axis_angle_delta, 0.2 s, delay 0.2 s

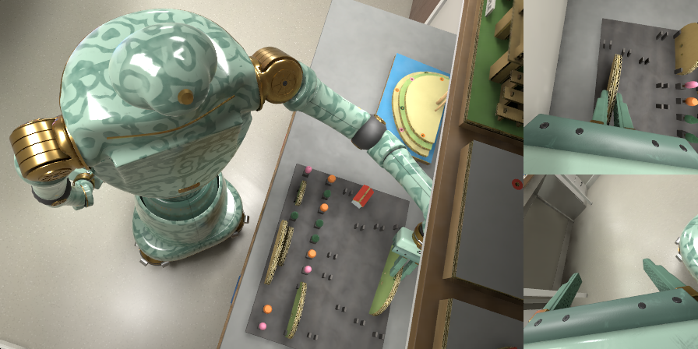R -215 -260 490, -81 25 -53, 53 71 -47, 110. L 570 390 943, 35 -38 -86, -75 -66 -1, 11. Base. Camera 496 -75 1945, -27 24 -93, 41 90 11

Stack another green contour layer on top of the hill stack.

right position: 0.0 0.0 0.0
left position: -0.1 0.0 0.3; gripper: 0.9
base: 0.0 0.0 0.0
